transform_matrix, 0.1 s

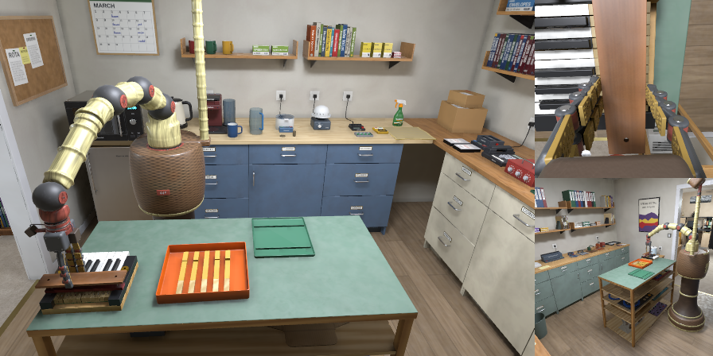R 811 -169 109, -1 1 -100, 100 0 -1, 55. Base. Camera 1715 334 853, -90 10 -42, 10 99 2
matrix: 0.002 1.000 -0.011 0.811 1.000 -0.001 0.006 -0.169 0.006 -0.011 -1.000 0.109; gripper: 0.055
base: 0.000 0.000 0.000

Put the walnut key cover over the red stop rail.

matrix: 0.010 1.000 -0.002 0.811 1.000 -0.010 0.000 -0.169 0.000 -0.002 -1.000 0.106; gripper: 0.045
